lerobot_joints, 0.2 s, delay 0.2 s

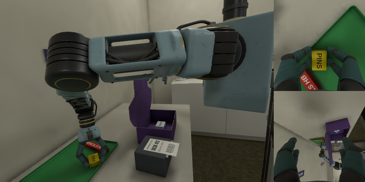R joints 113 58 -125 70 -27 78 -2, 533 -289 237, 0 71 -70, -100 0 0, 112, tips 19 -66 131, 19 66 131, -19 66 131, -19 -66 131. L joints 95 50 -125 87 -82 73 97, 455 328 24, -21 11 -97, 44 90 0, 39, tips 19 27 131, 19 -28 131, -19 -28 131, -19 27 131. Torso joints 659. Base. Camera -1 562 382, 64 -74 -20, -77 -64 -9
{"right_j1.pos": 113.3, "right_j2.pos": 57.8, "right_j3.pos": -125.3, "right_j4.pos": 70.1, "right_j5.pos": -27.0, "right_j6.pos": 78.1, "right_j7.pos": -2.3, "right_grip.pos": 100, "right_thumb_x.pos": 18.6, "right_thumb_y.pos": -65.9, "right_thumb_z.pos": 131.1, "right_index_x.pos": 18.6, "right_index_y.pos": 65.9, "right_index_z.pos": 131.1, "right_middle_x.pos": -18.6, "right_middle_y.pos": 65.9, "right_middle_z.pos": 131.1, "right_ring_x.pos": -18.6, "right_ring_y.pos": -65.8, "right_ring_z.pos": 131.2, "left_j1.pos": 95.4, "left_j2.pos": 50.1, "left_j3.pos": -124.5, "left_j4.pos": 87.0, "left_j5.pos": -82.4, "left_j6.pos": 73.5, "left_j7.pos": 97.3, "left_grip.pos": 35, "left_thumb_x.pos": 18.6, "left_thumb_y.pos": 27.4, "left_thumb_z.pos": 130.9, "left_index_x.pos": 18.6, "left_index_y.pos": -28.2, "left_index_z.pos": 131.0, "left_middle_x.pos": -18.6, "left_middle_y.pos": -27.8, "left_middle_z.pos": 130.8, "left_ring_x.pos": -18.6, "left_ring_y.pos": 27.5, "left_ring_z.pos": 130.8, "t1.pos": 658.7, "forward.pos": 0.0, "left.pos": 0.0, "turn_left.pos": 0.0}

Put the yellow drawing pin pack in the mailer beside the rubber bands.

{"right_j1.pos": 113.3, "right_j2.pos": 57.8, "right_j3.pos": -125.3, "right_j4.pos": 70.1, "right_j5.pos": -27.0, "right_j6.pos": 78.1, "right_j7.pos": -2.3, "right_grip.pos": 100, "right_thumb_x.pos": 18.6, "right_thumb_y.pos": -65.8, "right_thumb_z.pos": 131.2, "right_index_x.pos": 18.6, "right_index_y.pos": 65.7, "right_index_z.pos": 131.2, "right_middle_x.pos": -18.6, "right_middle_y.pos": 65.7, "right_middle_z.pos": 131.2, "right_ring_x.pos": -18.6, "right_ring_y.pos": -65.7, "right_ring_z.pos": 131.2, "left_j1.pos": 95.4, "left_j2.pos": 50.1, "left_j3.pos": -124.5, "left_j4.pos": 87.0, "left_j5.pos": -82.4, "left_j6.pos": 73.5, "left_j7.pos": 97.3, "left_grip.pos": 18, "left_thumb_x.pos": 18.6, "left_thumb_y.pos": 17.7, "left_thumb_z.pos": 129.0, "left_index_x.pos": 18.6, "left_index_y.pos": -13.8, "left_index_z.pos": 127.5, "left_middle_x.pos": -18.6, "left_middle_y.pos": -14.1, "left_middle_z.pos": 128.1, "left_ring_x.pos": -18.6, "left_ring_y.pos": 13.8, "left_ring_z.pos": 128.1, "t1.pos": 658.7, "forward.pos": -0.3, "left.pos": -0.1, "turn_left.pos": 0.0}
